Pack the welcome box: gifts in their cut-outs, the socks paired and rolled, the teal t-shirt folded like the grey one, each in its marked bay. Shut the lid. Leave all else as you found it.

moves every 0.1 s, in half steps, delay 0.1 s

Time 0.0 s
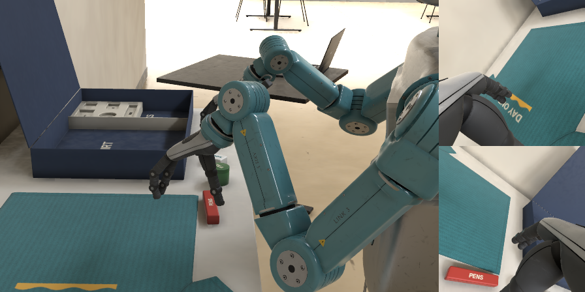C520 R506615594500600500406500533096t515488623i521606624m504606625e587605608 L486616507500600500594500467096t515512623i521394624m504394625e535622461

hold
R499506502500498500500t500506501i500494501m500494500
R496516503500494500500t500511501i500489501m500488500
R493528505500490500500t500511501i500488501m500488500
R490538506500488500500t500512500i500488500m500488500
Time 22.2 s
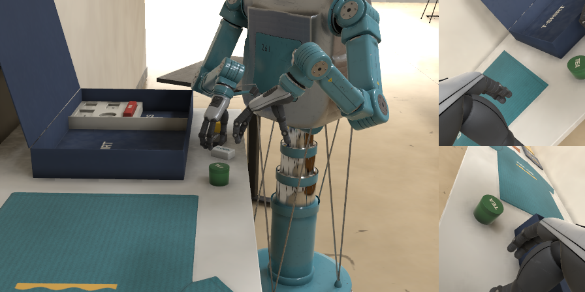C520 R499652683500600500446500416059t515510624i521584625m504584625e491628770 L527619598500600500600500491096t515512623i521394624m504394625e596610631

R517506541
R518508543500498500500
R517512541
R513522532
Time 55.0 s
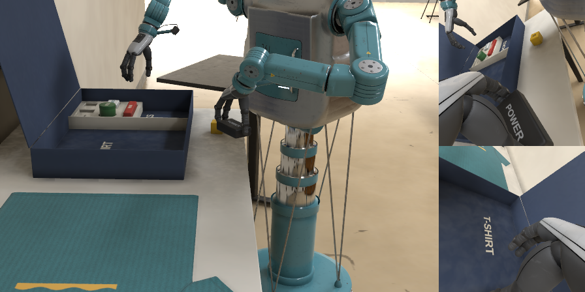C520 R435618748500600500437500422068t515505624i521588626m504588626e469535828 L512630654500600500560501420091t515506624i521400625m504400625e593587617

L528496418498466499500
L532496419498466499500
L540496421500466500500
L548498424500468500500
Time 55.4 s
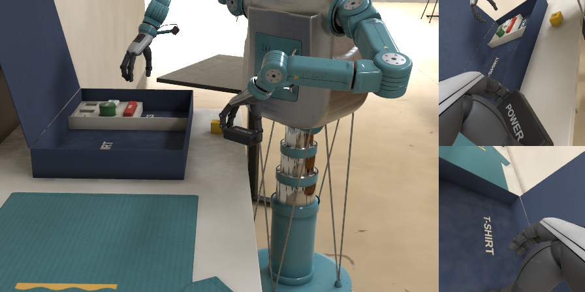C520 R435618748500600500437500422068t515505624i521588626m504588626e469535828 L518629636500600500578500437091t515506624i521400625m504400625e606583615

L556498426500468500500
L561500428500468500500
L565498430498470499500
L565498430498470499500
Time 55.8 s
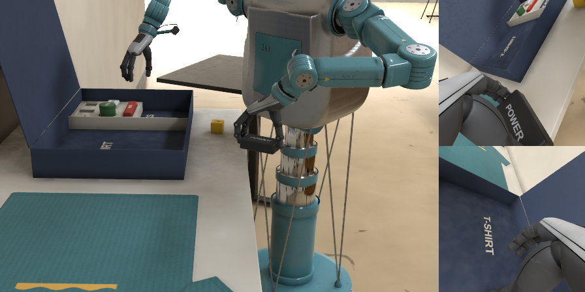C520 R435618748500600500437500422068t515505624i521588626m504588626e469535828 L529629620500600500591501458091t515506624i521400625m504400625e621577617

L559498436500472500500
L550500445500476500500
L538500459501482498500
L527500471501488498500
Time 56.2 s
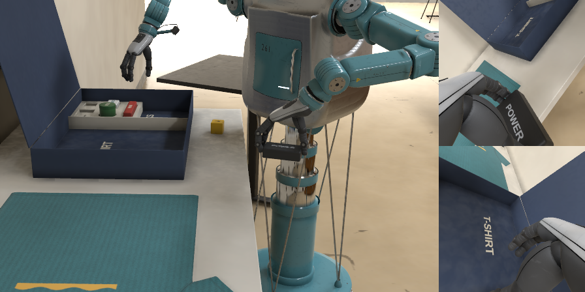C520 R435618748500600500437500422068t515505624i521588626m504588626e469535828 L542629607500600500597500477091t515506624i521400625m504400625e632570620

L513498484498494499500
hold
hold
L500500500500500500500
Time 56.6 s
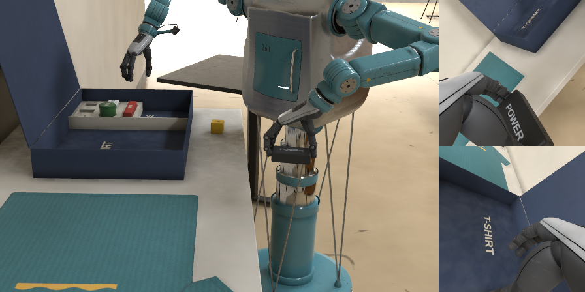C520 R435618748500600500437500422068t515505624i521588626m504588626e469535828 L545629603500600500598500483091t515506624i521400625m504400625e634568621

hold
B500500497
B500500491
B501499484
B501498478
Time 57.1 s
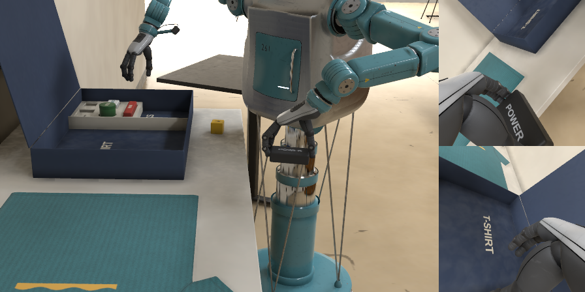C520 R435618750500600500436500423068t515505624i521588626m504588626e470535830 L544629603500600500598500482091t515506624i521400625m504400625e633568620

L499498502 B501498472
B501498466
B502498460
B502497454
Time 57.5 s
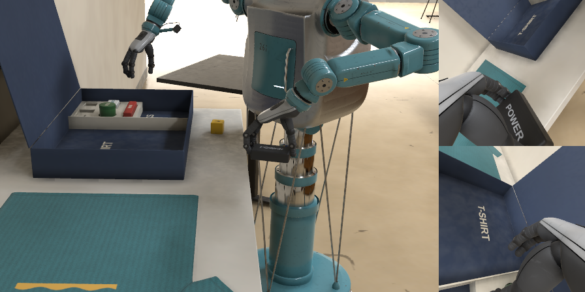C520 R435618762500600500430500429068t515505624i521588626m504588626e477535838 L531629606500600500596500473091t515506624i521400625m504400625e621568616

B502497449
B502497444
B502496440
B503496435
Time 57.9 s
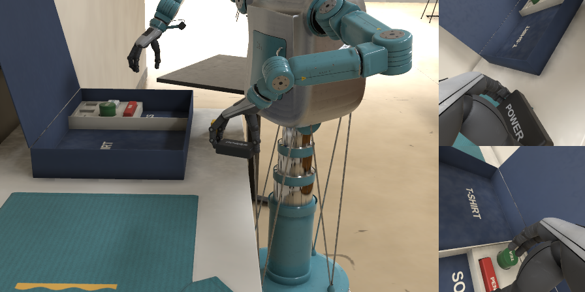C520 R438618783500600500420500440068t515505624i521588626m504588626e492535852 L509629614500600500591500458091t515506624i521400625m504400625e599568610

B503496431
B503496428
B503495426
B503495423
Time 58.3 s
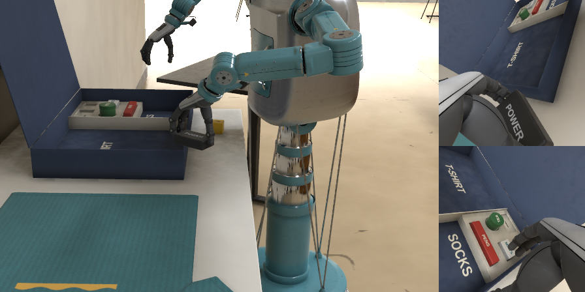C520 R448618811500600500409500459068t515505624i521588626m504588626e514535867 L481629631500600500580500440091t515506624i521400625m504400625e568568607

B503495421
B503495419
B503495418
B503495417
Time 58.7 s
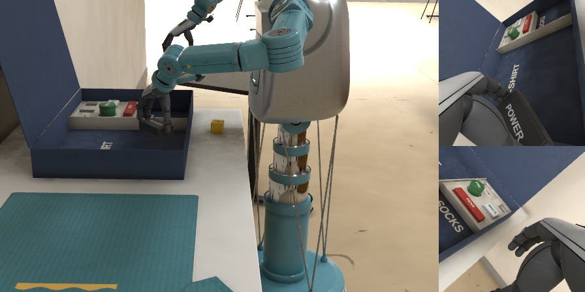C520 R466618840500600500402500482068t515505624i521588626m504588626e544535878 L454629657500600500563500422091t515506624i521400625m504400625e533568613

B503495418
B503494418
B503494419
B503495420
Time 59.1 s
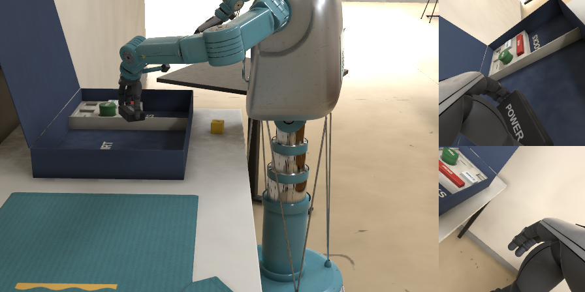C520 R488618861500600500400500505068t515505624i521588626m504588626e578535881 L436629686500600500544499410091t515506624i521400625m504400625e499568627

L500498500502500501500 B503496423
B503496425
B503495428
B503495431
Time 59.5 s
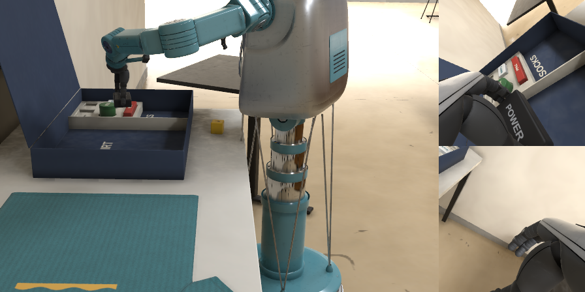C520 R518618879500600500404500529068t515505624i521588626m504588626e608535876 L424629721500600500521500402091t515506624i521400625m504400625e471568649

B502496435
B502497439
B502497444
B502497449
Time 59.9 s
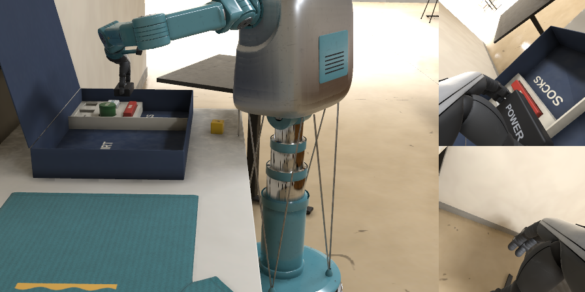C520 R549618888500600500414500551068t515505624i521588626m504588626e633535866 L421629757500600500497500400091t515506624i521400625m504400625e452568672

B502497454
B502497459
B502498465
B501498471
